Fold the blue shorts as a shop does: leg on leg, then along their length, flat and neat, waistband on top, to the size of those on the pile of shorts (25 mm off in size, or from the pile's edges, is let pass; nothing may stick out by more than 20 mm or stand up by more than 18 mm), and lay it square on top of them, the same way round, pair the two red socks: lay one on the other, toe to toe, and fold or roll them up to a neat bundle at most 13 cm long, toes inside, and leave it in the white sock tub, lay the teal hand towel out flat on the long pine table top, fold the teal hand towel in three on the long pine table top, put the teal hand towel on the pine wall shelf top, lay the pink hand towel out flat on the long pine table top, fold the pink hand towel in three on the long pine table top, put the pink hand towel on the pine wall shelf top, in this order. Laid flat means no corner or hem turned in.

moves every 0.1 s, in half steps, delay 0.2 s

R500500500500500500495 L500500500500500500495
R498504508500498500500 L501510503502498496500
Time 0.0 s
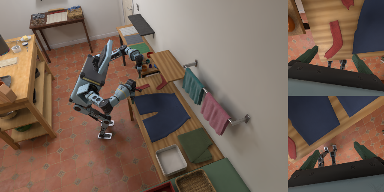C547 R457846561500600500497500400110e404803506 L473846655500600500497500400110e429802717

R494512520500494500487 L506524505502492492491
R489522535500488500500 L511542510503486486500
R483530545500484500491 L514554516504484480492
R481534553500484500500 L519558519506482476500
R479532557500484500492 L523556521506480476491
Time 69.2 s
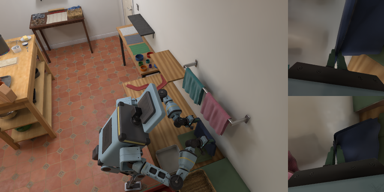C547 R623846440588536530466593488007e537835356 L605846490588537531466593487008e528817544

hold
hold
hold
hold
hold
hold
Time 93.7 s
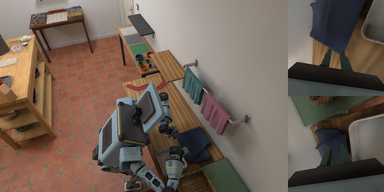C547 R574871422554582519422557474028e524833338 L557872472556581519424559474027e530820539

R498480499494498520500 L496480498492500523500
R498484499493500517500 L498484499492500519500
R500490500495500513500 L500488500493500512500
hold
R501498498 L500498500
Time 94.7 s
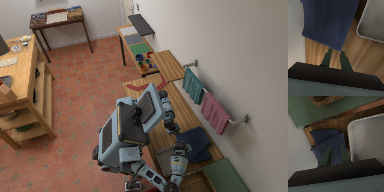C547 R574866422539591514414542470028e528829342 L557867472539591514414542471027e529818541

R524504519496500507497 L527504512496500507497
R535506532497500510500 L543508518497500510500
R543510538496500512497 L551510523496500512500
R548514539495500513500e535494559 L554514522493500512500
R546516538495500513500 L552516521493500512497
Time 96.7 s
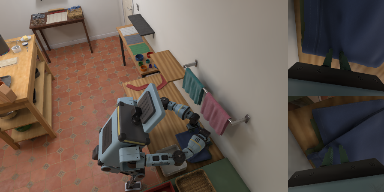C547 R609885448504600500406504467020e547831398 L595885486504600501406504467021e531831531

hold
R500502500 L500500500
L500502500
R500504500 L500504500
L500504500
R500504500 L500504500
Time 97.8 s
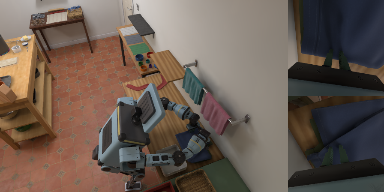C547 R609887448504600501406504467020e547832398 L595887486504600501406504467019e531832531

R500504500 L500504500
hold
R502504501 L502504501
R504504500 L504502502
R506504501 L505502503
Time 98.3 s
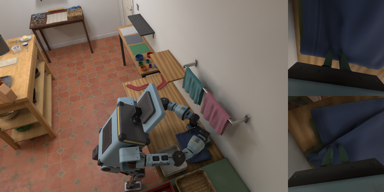C547 R609887448504600501406504467020e547832398 L595887486504600501406504467019e531833531

R507504504 L508502502
R507502504 L508502502
R507502504 L508502502
R508502502 L507502504
R508502502 L507502504
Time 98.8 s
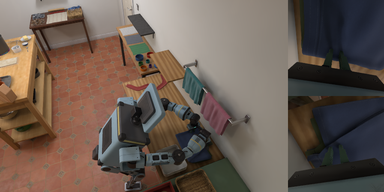C547 R610888448504600500406504467020e547832401 L597888487504600501406504467020e531832530

R507502504 L507502504
hold
hold
hold
hold
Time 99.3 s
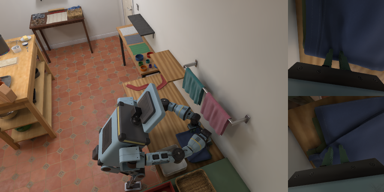C547 R611888449504600500406504467020e547832404 L598888487504600501406504467020e531832529

hold
R500504500 L500504500
hold
R503504499 L503502499
R506502501 L506502501
R507502504 L506504501
R507504504 L505504503
R505504503 L507502504
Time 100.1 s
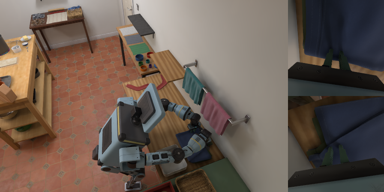C547 R612888449504600500406504467020e547832405 L599888487504600501406504467020e531832528

R508502502 L508504502
R508504502 L508504502
R507504504 L507502504
R507504504502500501500 L508502502
R508502502 L508504502
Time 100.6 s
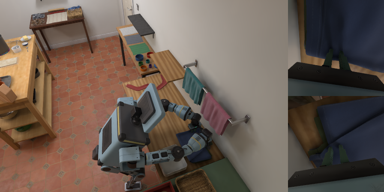C547 R613888449504600500406504467020e546832408 L600888488504600501406504467020e531832526

hold
R504504502
hold
hold
hold
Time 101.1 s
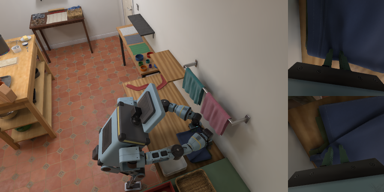C547 R614888450503600501406504467020e546831410 L601888488504600501406504467020e531832525

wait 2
R502486501 L502486501
R502470501 L502470501500498500503
R498464499499490493500 L498466499502496496500
R492468498499480488500 L488470496501492494505
R485472494500474487500 L477474497502490492500
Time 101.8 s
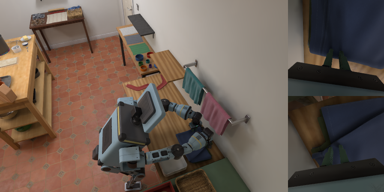C547 R614883450505600501407505465020e546829407 L601883488505600501406505466023e532830527

R479476493501472485500 L467478498502488492500
R472482490501472485500 L458484498502488492500
R469486490501472485500 L454486498502488492505
R470488493501472485500 L451486499502490492500
R471488494501470485500 L452486502502488492500e490488540
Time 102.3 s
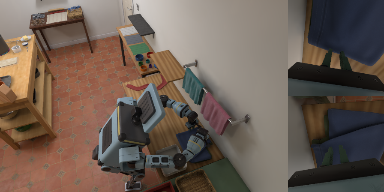C547 R607877448520598505422519440020e547828387 L590877488513599504412514455029e529829540

R475490496498470487500 L455488504501486494500e487490538
R480488496495472488500 L459486505499482493504
R483488498495472488500 L459486510498480495500
R483492498493470487500 L457488513498480495503
R483492498493470487500 L456488515498480495500
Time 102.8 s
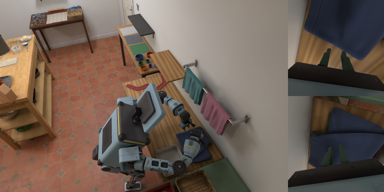C547 R601874447529595509442525422020e545827376 L579874489519598506420519444033e526827550

R484492501493472487500 L455488517498480495500
R486492502493472487500 L454488519496480495500
R486494502493472487500 L456488520496480495503
R488496501494476490500 L463492519497484496500
R493498501497482494500 L472494515499488497500
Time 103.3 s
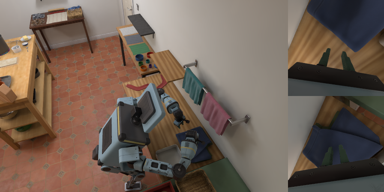C547 R597872447538592512469525408020e544826370 L567870494524597508433522429039e522828560

R497500501 L486498509
R500500500498498499500 Le499492502
L500500500
hold
R497500501502502501503
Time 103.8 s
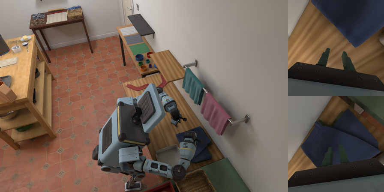C547 R596872447540591513477523405020e543826369 L563869496524597508437522425039e520827563

R494500499503506504500 L498500495501504503500
R488498493502514505507 L497500489501508503505
R481496490502520510500 L493500483500512504500
R473496486502526513506 L491500479499514506505
R471498482503528515500 L487502477500516509500
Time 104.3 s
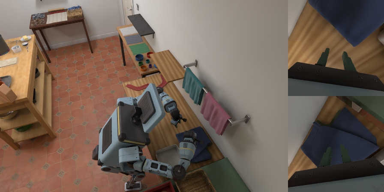C547 R593871446537592511467524408028e543826369 L562869494523597507433521429044e521827561

R472498481503528515505 L488502476500516509500
R470498480503530515500 L489502474500514509500
R468498479503530515506 L487502473500514509505
R466500478503528515500 L486502470501516507500
R465500477503528515505 L485502469499516506503
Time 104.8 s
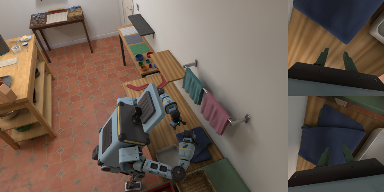C547 R585870441526596505441520422045e542826366 L559870488515599505422515439052e523827557

R465500477503528515500 L485504469498516508500
R466498475502528513506 L485504469500516509503
R465500472502528513500 L484504467500516509500
R465500472503528515504 L484504467501516507500
R463502472503528515500 L484506467499514506500
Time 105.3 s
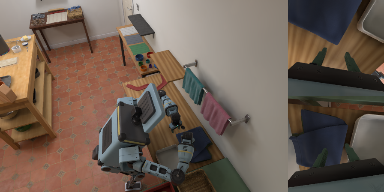C547 R574870433513599503418512444060e540827361 L554871478508600503412508453058e526828550

R463506472502526514500 L484510467498514508500
R461520471498524512500 L482520461498514508500
R460532468497520510500 L482532461499512506500e510514469
R466534471498516508500 L484534467499510506500e507512479
R474528477499512506500e487506477 L488528476497508505500
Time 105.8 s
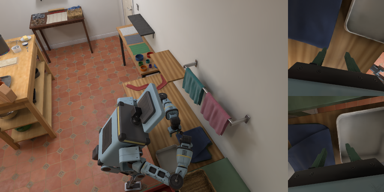C547 R565874426503600501408503462060e536829354 L549875469502600501407502464058e529831543

R486516488 L493514487
hold
hold
hold
hold
R500508500 L500508500
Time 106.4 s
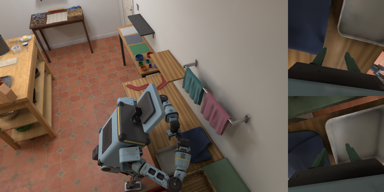C547 R561878423500600501406501467060e535830350 L547879466500600500406500467058e529832541

R500518500 L500518500
R500528500 L502526501
R503532499499502502500 L502532501
R503536499 L502534501
R500534500 L503532499
R500528500 L502528501
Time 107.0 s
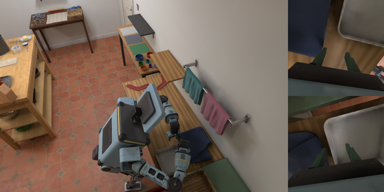C547 R561884423499600500405500468060e534834351 L548885466500600500406500467058e529836541

R501522498 L500520500
R500512500 L500510500
hold
hold
R500500500
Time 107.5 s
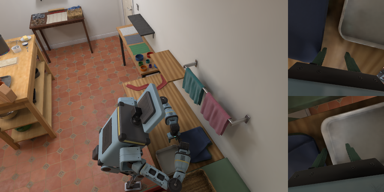C547 R561890423499600500405500468060e534836351 L548890466500600500406500467058e528839541

hold
R502500501 L502500501
R504500502 L504500502
R506500501 L506500501
R508500502 L506500501
R508500502 L506498501501502498500
R507500504498500499500 L505498503
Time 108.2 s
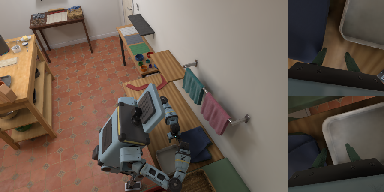C547 R562890423499600500405500468060e534836351 L549890466500600500406500467058e528839541

R507500504 L505500503500500500500
R507500504 L507500504
R508500502 L508500502
R508500502 L508500502
R508500502 L506500501
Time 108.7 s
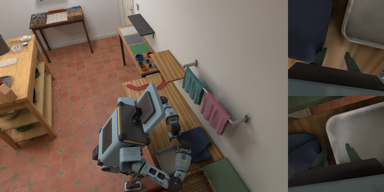C547 R564890424500600499405500468060e535836353 L551890467500600500405500468058e528839541

R507500504 L505500503
R507500504 L507500504
R508500502 L507500504
R508500502500498500500 L505500503
R505500503 L504500502
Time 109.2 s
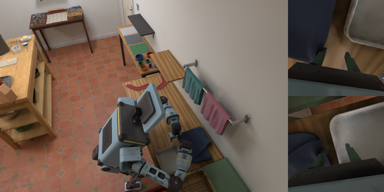C547 R567890425500600499405500468060e536836354 L552890468500600500405500468058e528838541

hold
hold
L502502501
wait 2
L500500500500500500503
R496500498 L496500498500500500503
R487500495 L488500496
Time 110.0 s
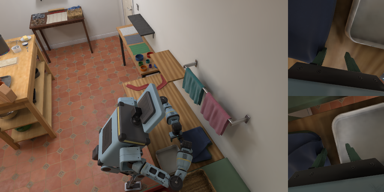C547 R567890425500600499406500467060e536836354 L553890468500600500405500468061e528838541

R480500492 L481500492
R478498491501502498500 L480500492
R483492493 L483494493
R490486497502500501500 L488486496
R496476500 L496476500
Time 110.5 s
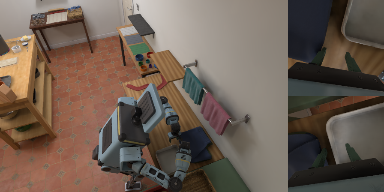C547 R563890423501600500405501468060e534836351 L549890466501600500405501468061e528839541

R498468499 L496468503
R498464499 L498462504e502472505
R498464499 L495462504
R498466499499498497500 L497468505500498500500
R499470502500494496500 L496474507501494498500
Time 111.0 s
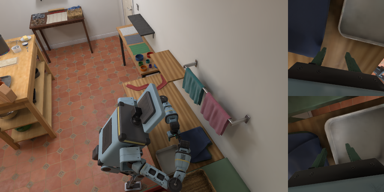C547 R562882423500600501405501468060e534833351 L548882467501600500405501468061e529833542

R499476502501492494500 L494476511502490496500
R498478504502490492500 L492478516500490496500
R497478505502490492500e499482497 L492480520500490496500
R498478508502490492500 L490482524503490495500
R495480509502490492500 L488482527503490495500
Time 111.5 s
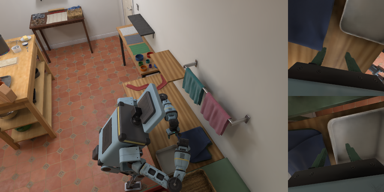C547 R561875424506600502408506461060e534829350 L546875470503600501408503461061e528830545

R495480509502490492500 L487482529502490496500
R497484510501490494500 L488488527502490496500
R498488508503492495500 L490492524502492496500
R499494506502496496500 L493494517
R499498502
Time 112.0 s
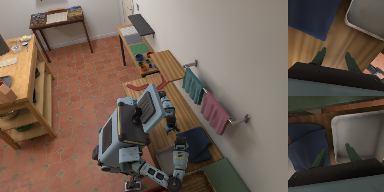C547 R560869426513599505413514453060e534827350 L543871478508600503413509452061e526828552

hold
hold
hold
R502500496
R501500494 B500502501
R502500492 B499503502
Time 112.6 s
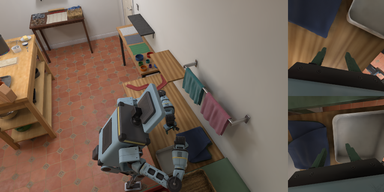C547 R560869426514599505413514452060e534826350 L542870479508600503413509452061e525828552

R503500490 B499504502
R503500486 B498505503
R503500481500502500500 B498506503
R503500481 B498507503
R506500480 B498508504
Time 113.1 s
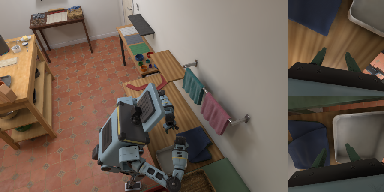C547 R560869426513599505413514452060e532827350 L541870482508600503413509451061e524828555

R508500477500502500500 B497508505
R507498474 B497509505
R505500469500502500500 B497510505
R507500470 B497511505
R508500468500502500500 B496512506
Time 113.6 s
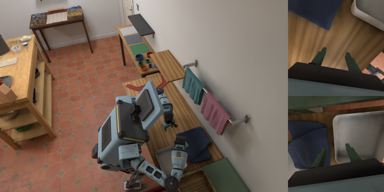C547 R560869426514599505413514452060e528827351 L539870487508600504414509450061e520828561

R509500466500504500500 B496512506
R508500463 B496513506
R510500460500502500500 B496514507
R510500460500504500500 B496514507
R510500460 B495514507
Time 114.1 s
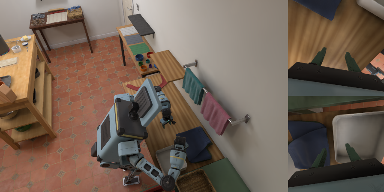C547 R560869426513599505414514452060e522827353 L535870496508600504415509448061e514828570

R509500457498504499500e476490476 B495515508
R510500455e477492479 B495516508
R512498456500502500500 B495516508
R510502455499504502500 B495516508
R511500454500504500500 B495516508
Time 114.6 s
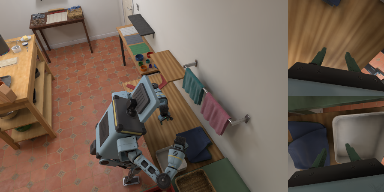C547 R560869426514599505414514452060e515827357 L530870507508600504417509446061e507827580

R511500454500504500500 B495516508
R511500454 B495516508
R511500454500502500500 B495516508
R511500454500504500500 B495516508
R510500455 B495516508
